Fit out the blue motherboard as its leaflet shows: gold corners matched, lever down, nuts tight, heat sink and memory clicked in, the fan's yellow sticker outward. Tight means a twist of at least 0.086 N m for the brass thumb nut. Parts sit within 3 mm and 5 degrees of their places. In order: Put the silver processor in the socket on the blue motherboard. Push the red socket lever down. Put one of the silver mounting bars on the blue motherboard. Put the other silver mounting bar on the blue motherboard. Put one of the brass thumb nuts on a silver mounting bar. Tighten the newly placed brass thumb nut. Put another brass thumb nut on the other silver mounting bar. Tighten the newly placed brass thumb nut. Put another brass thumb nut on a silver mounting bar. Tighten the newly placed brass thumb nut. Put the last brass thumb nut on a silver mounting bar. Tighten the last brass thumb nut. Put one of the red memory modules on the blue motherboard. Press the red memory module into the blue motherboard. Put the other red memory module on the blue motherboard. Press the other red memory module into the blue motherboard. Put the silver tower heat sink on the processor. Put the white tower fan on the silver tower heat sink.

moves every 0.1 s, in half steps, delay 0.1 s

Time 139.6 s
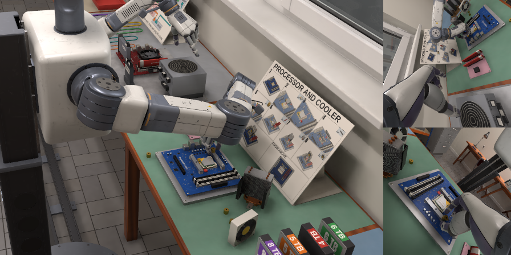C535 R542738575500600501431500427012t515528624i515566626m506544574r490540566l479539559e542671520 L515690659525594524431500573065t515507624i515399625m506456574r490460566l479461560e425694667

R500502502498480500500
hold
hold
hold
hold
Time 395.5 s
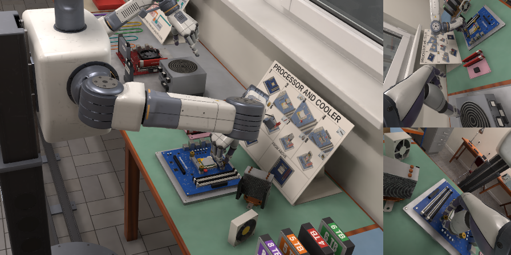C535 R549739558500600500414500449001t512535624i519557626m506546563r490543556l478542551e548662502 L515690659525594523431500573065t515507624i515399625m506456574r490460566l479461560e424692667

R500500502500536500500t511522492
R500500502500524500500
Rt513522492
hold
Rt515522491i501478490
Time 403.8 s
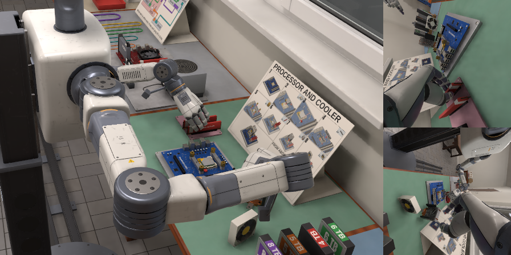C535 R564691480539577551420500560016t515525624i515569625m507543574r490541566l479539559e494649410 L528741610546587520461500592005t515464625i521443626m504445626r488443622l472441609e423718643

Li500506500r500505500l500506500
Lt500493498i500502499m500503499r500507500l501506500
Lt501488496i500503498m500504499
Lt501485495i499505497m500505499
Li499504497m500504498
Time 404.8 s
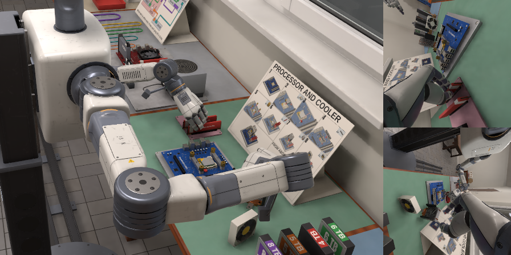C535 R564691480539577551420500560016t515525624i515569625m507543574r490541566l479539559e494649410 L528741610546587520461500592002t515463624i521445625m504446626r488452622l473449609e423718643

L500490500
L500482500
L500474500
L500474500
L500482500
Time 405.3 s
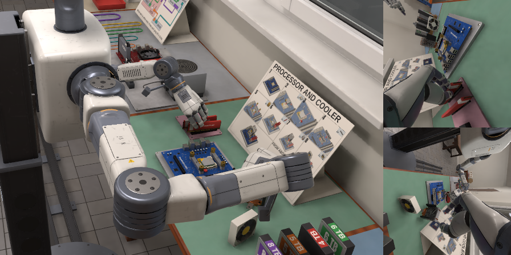C535 R564691480539577551420500560016t515525624i515569625m507543574r490541566l479539559e494649410 L528736610546587520461500592002t515462624i521445626m504445626r488452622l473449609e424717644

Lt501489496m500506497
hold
hold
hold
hold
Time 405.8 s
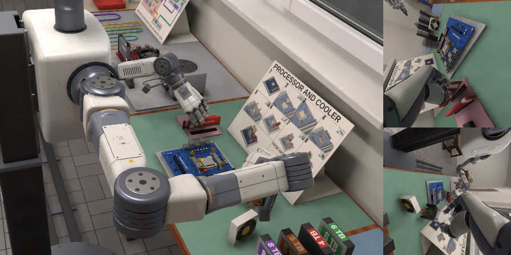C535 R564691480539577551420500560016t515525624i515569625m507543574r490541566l479539559e494649410 L528735610546587520461500592002t515462624i521445626m503446625r488452622l473449609e425717644

hold
L501480486500502498500
L503462468
R500500500 L506458440502502499500
L509464416502504500500
L511470402502504500500e558522452
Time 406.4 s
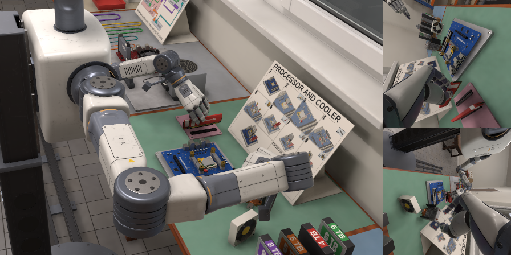C535 R564691480539577551420500560016t515525624i515569625m507543574r490541566l479539559e494649410 L529729601547586520462499593002t515462624i521445626m503446625r488452622l473449609e432719641

L512478398502504499500t500489496e557524441
L510486396500504498500
L510490398500504498500
L510494398500504498500
L510498396502504499500e551504448
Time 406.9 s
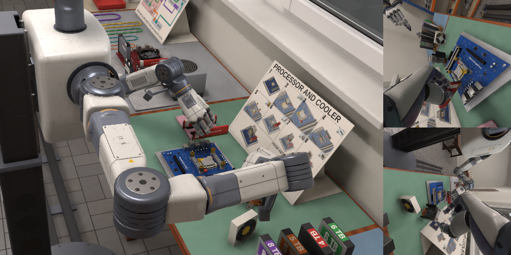C535 R564691480539577551420500560016t515525624i515569625m507543574r490541566l479539559e494649410 L531724574548585519465499594002t515462624i521445626m503446625r488452622l473449609e446724626

L510502396502504499500e560488473
L510508396500504498500e561484477
L510518404500504498500
L508524414500504498500
L504530439t499489497m501506497
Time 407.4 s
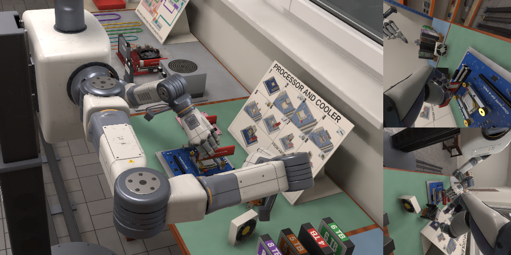C535 R564691480539577551420500560016t515525624i515569625m507543574r490541566l479539559e494649410 L535727546550584519469497595002t515462624i521445626m503446625r488452622l473449609e459722615

L501532471
L501522494
L500510500
L500502500
hold
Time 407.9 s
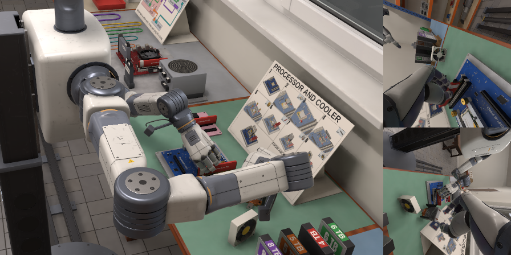C535 R564691480539577551420500560016t515525624i515569625m507543574r490541566l479539559e494649410 L535732542550584519469497595002t515463625i521445625m504446625r488452622l473449609e458724613

hold
hold
hold
L500502500504498499500
L498504500507496496500
L498506500
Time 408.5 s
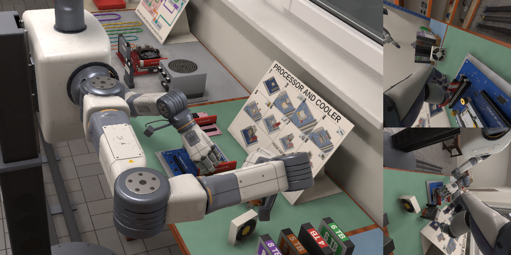C535 R564691480539577551420500560016t515525624i515569625m507543574r490541566l479539559e494649410 L535732542551583521468495595002t515463625i521445625m504446625r488452622l473449609e458724612

L498508500502498499500
L500510500
L500510500
hold
hold
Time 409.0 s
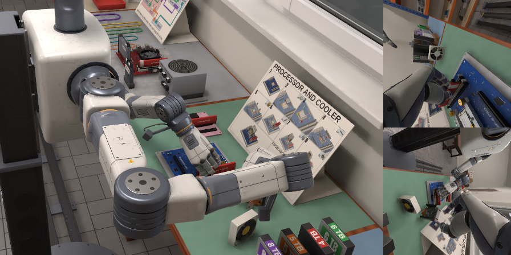C535 R564691480539576551420500560016t515525624i515569625m507543574r490541566l479539559e494649410 L535734542552583523467495594002t515463625i521445626m504446625r488452622l473449609e457724612

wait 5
L500504500
L500508502500502500500
L500510502
L501512502
L501514502
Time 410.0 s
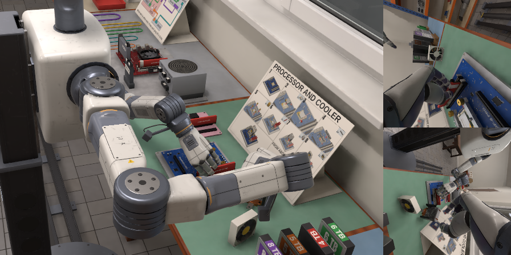C535 R564691480539576551420500560016t515525624i515569625m507543574r490541566l479539559e494649410 L534735542552583522468495595002t515463625i521445625m504446625r488452622l473449609e456724613

L501514502
hold
hold
L502506500t500492497i500505498m501504498
L500504498t500497499i500502499m500502499
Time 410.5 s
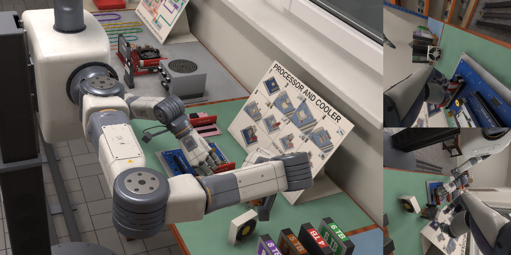C535 R563691480539576551420500560016t515525624i515569625m507543574r490541566l479539559e494649410 L534736542552582522468495595002t515463624i521445625m504447625r488452622l473449609e456724613

L500502498t500501500i500499500m500499500r500499500l500499500
Lt500503500i500496500m500497500r500496500l500496500
L500490500t500505500i500495500m500495500r500494500l500495500
L500478500i500495500m500493500r500491500l500489500
L500466498t500502500i500497500m500495500r500492500
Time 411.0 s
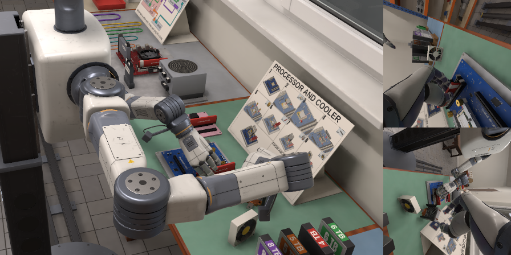C535 R564691480539577551420500560016t515525624i515569625m507543574r490541566l479539559e494649410 L534734542552583522468495595012t514468625i521440625m504441625r488446622l473443609e457724612

L500466498t501500500i500499500r500493500
L500478500t501499500
hold
hold
hold
hold
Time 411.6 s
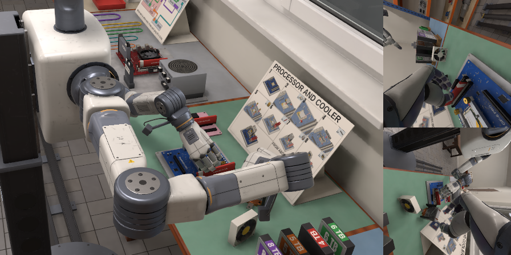C535 R564691480539577551420500560016t515525624i515569625m507543574r490541566l479539559e494649410 L534730542552583522468495595014t515467625i521439625m504439625r488439622l473437609e459723612

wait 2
L522496511498498501500t500494500i500504500m500504500r500505500l500505500
L544494523495496503500
L561490531493492504500t500494500i500505500m500504500r500505500l500505500
L563492531493492504500t500495500i500505500m500504500r500506500l500506500
L559492530493494504500t500495500i500505500m500504501r500505500
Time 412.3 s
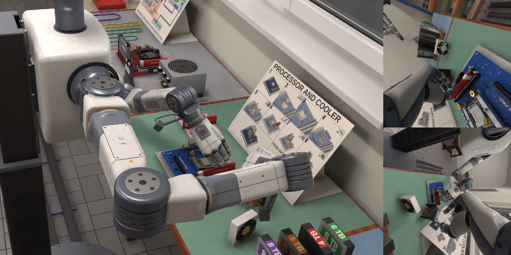C535 R564691480539577551420500560016t515525624i515569625m507543574r490541566l479539559e494649410 L545728547548585521463498593002t515461625i521444625m504443625r487445622l473443610e464720613

L549496526495494503500i500505500m500504501r500504500
L531506516496496501500i500504500m500505500
L513514505t501490497i500505498m500502499
L502518500500500500500t502480492i499511495m500504497
L502514499t502480492m500504498
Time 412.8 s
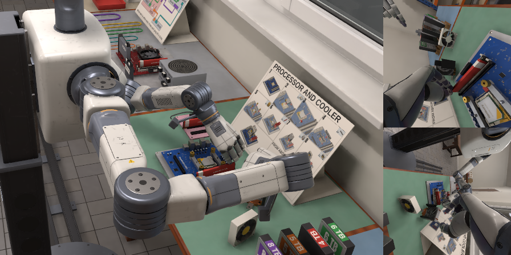C535 R564691480539577551420500560016t515525624i515569625m507543574r490541566l479539559e494649410 L552730551546586519461500592000t515456624i521448626m504448625r487449622l473447609e467718613

L502514499t502485494i499509497m500503499
L504520499t501496498i500504499m501500500
L504524501t501498499i500502500m500499500
L504524501t501498499
L501520502
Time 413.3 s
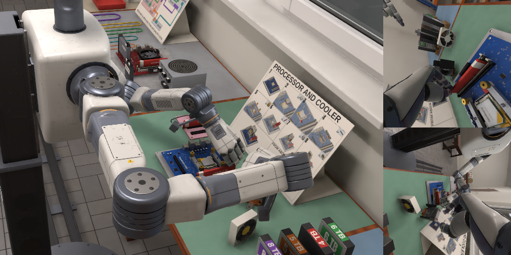C535 R563691480539576551420500560016t515525624i515569625m507543574r490541566l479539559e494649410 L553732550547586519461500592000t514457624i521449626m504448625r487449622l473447609e466719613

Lt501496498m500501500
hold
hold
L497500503
L494492507
L482484500i500501499
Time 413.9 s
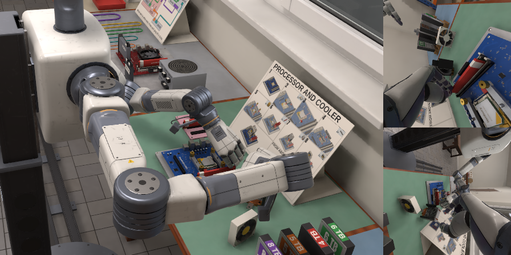C535 R564691480539577551420500560016t515525624i515569625m507543574r490541566l479539559e494649410 L553732550546586520461500592000t514458624i521448626m504449625r487449622l473447609e466719613

L465478490r500504500l500504500
L448484477r500500499l500501500e478516489
L438494473
L433500470r500498500l500498500
L438502473
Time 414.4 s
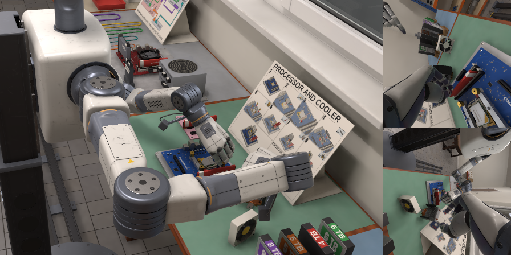C535 R564691480539576552420500560016t515525624i515569625m507543574r490541566l479539559e494649410 L541729546546586520461500592000t514457623i521447626m504449625r487450621l473448609e460723612

L455508481
L476514490
L491516496i500503499
L499516498
L502516499
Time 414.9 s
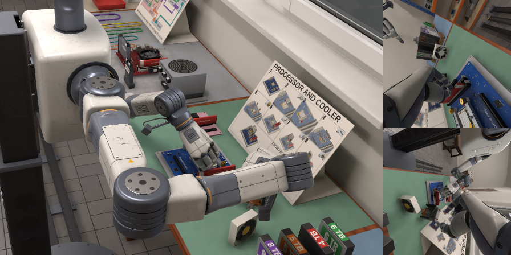C535 R564691480539577551420500560016t515525624i515569625m507543574r490541566l479539559e494649410 L533731543546586520461500592000t514457623i522448626m504449625r487449622l472447610e456725611

L502516499
L502516500i500501500
hold
Lt501496499
L499514504
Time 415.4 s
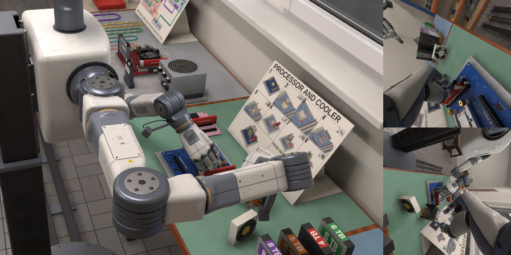C535 R563691480539576551420500560016t515525624i515569625m507543574r490541566l479539559e494649410 L533732542547586519461501592000t514458624i521450625m504449625r487449622l472447610e456725611

L498506508i500499500
L498496510
L498482508
L501468504
L500474500
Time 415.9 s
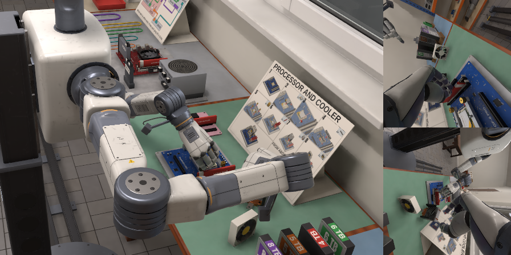C535 R564691480539577551420500560016t515525624i515569625m507543574r490541566l479539559e494649410 L533729543546586520461500592000t514457624i521447626m504449625r487449622l472447610e457724611

hold
hold
hold
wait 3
L498500524t501498499i500501500m500499500r500499500l500499500
L494502550t501505500i500495500m500494500r500493500l500494500
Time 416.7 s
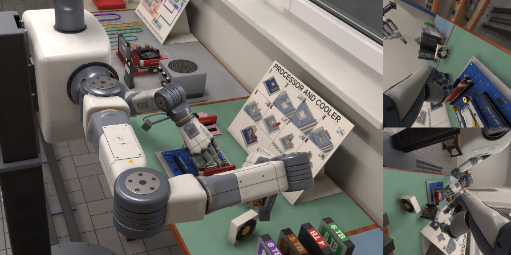C535 R564691480539576551420500560016t515525624i515569625m507543574r490541566l479539559e494649410 L533727545546586520461500592000t514457624i522447626m504448625r487449622l472447610e457724612

L490504576t500513500i501489500m500491500r500492499l500490500
L489506592t500515501i501486501m500488500r500489500l500488500
L488506602i500491500r500490500l500491500
L488506602l500494500e448486572
L488506604r500497500
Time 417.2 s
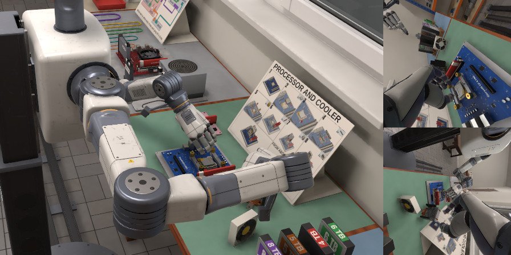C535 R564691480539576552420500560016t515525624i515569625m507543574r490541566l479539559e494649410 L530728568546586520461500592022t514472624i522434626m504435625r487435621l472433610e447721631

L488508602t501500500i499500500
L490508602
L488508602
L487508600
L489508600e445464551
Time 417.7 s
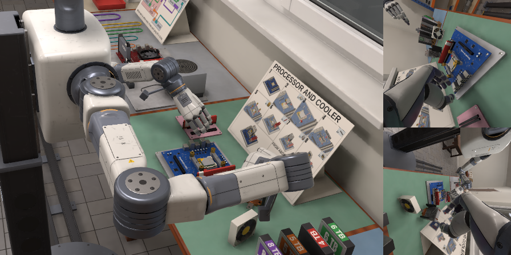C535 R564691480539576552420500560016t515525624i515569625m507543574r490541566l479539559e494649410 L527730595546586520461500592022t515472624i521434626m504435625r487434621l472432610e432713649

L488510602
L489512598
L491514582
L493512558
L497508530
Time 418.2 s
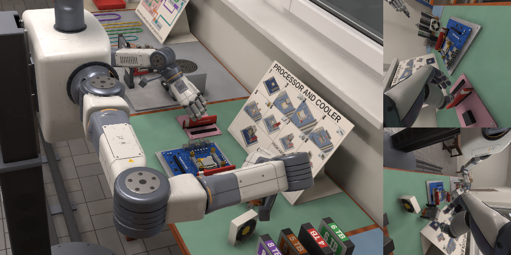C535 R564691480539576551420500560016t515525624i515569625m507543574r490541566l479539559e494649410 L524733617546586519461500592022t515472624i521434626m504435625r487434621l472432610e420704658

L500504510
hold
hold
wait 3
L500516500500498502500
L498532501
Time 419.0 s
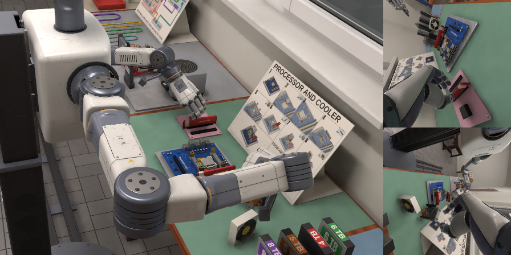C535 R564691480539577551420500560016t515525624i515569625m507543574r490541566l479539559e494649410 L524735619546587520461500592022t515472624i521434626m504435625r487434621l472432610e419704659

L498538501
L498530500
L498518500
L500506500
hold
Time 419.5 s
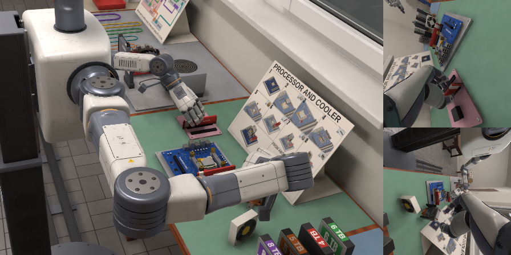C535 R564691480539577551420500560016t515525624i515569625m507543574r490541566l479539559e494649410 L524741619545587520460500592022t515472624i521434626m504435625r487434621l472432610e418705657

hold
Lt500495500i500506500m500504500r500505500l500506500
hold
Lt500495500i500507499m500505500r500505500l500506500
Lt500496500i500507499m500505500r500505500l500506500
Lt500496500i500506500m500505500r500505500l500506500
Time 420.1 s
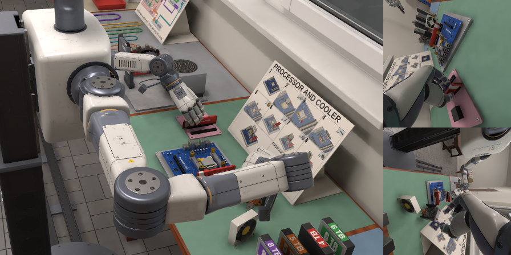C535 R564691480539577551420500560016t515525624i515569625m507543574r490541566l479539559e494649410 L524741619545587520460500592011t515467624i521441625m504440625r487439621l472438610e418705657

Lt500496500m500505500r500505500l501506500
Lt500496500i500505500m500505500r500505500l501506499
Lt500501500i500500499m500505500r500505500
Lt500497499i500502499m501500500r500506500l500504500
Lt501492497i500504498m500500499
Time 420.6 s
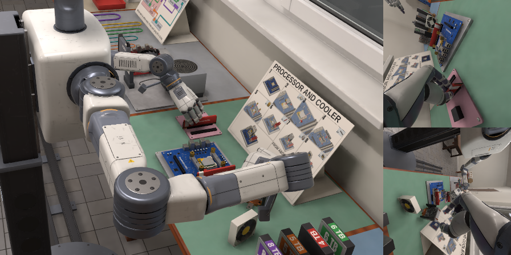C535 R564691480539577551420500560016t515525624i515569625m507543574r490541566l479539559e494649410 L524741619545587520460500592005t515466625i521446625m504446626r487448622l473448609e418705657

Lt501487496i500506498m500500499
Lt501487496i499507498m500503499
hold
Lt501489497m500504498
Li500508497
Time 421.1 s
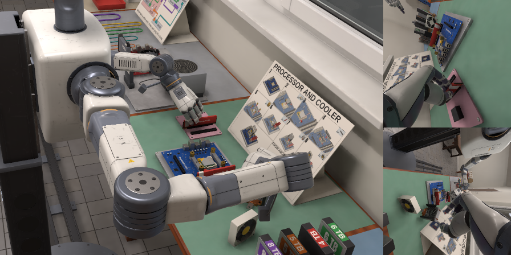C535 R564691480539577551420500560016t515525624i515569625m507543574r490541566l479539559e494649410 L524741619545587520460500592003t515463624i521445626m504445626r487451622l472449609e418705657

hold
hold
L500492500
L500482500
L500474500
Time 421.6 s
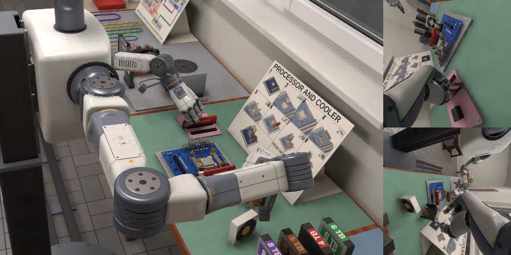C535 R564691480539577551420500560016t515525624i515569625m507543574r490541566l479539559e494649410 L524740619545587520460500592002t515463624i522446626m503445625r487451622l472449609e418705658

L500474500
L500482500
hold
hold
hold
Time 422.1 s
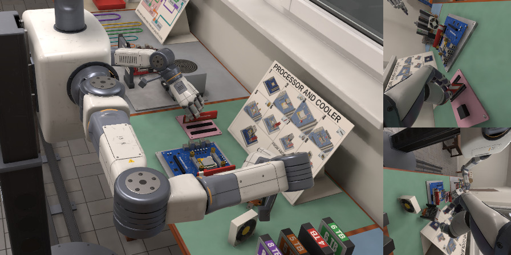C535 R564691480539577551420500560016t515525624i515569625m507543574r490541566l479539559e494649410 L524735619545587520460500592003t515463624i522446626m503445625r487451622l472449609e419704659

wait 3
L502474492
L502448482
L507430461
L511430437
L513438417502500499500e572524472
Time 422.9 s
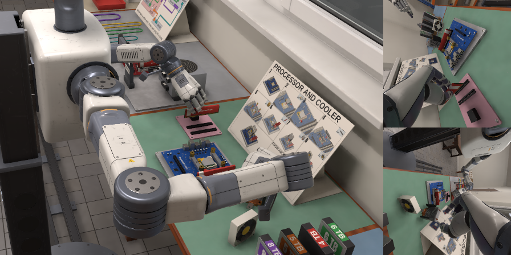C535 R564691480539577551420500560016t515525624i515569625m507543574r490541566l479539559e494649410 L525721609546587520460500592002t515463624i522446626m503445625r487451622l472449609e427704658

L514450405
L516460399
L516470397502500500500
L516480395502500499500
L517486393502500499500
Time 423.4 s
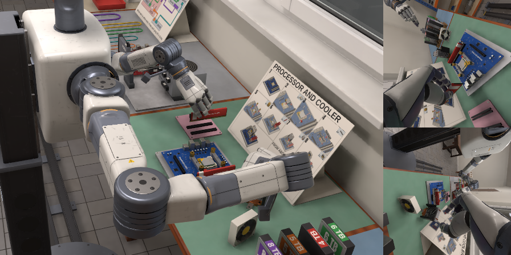C535 R564691480539577551420500560016t515525624i515569625m507543574r490541566l479539559e494649410 L529713585546586522460498592002t515463624i522446626m503445625r487451622l472449609e449710646

L517494391
L517500391e567520417
L515508393502500499500e555518414
L515516393
L516526395
